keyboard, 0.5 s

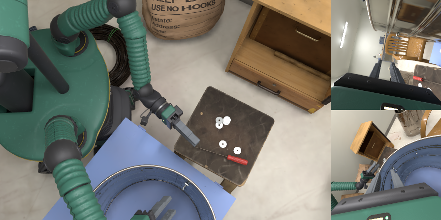R 10 1031 25, 47 67 58, 29 50 -82, 34. L 104 1180 247, 70 1 -71, 2 100 4, 30. Base. Camera 2012, 0 96 29, 100 0 0

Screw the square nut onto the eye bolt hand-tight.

esc
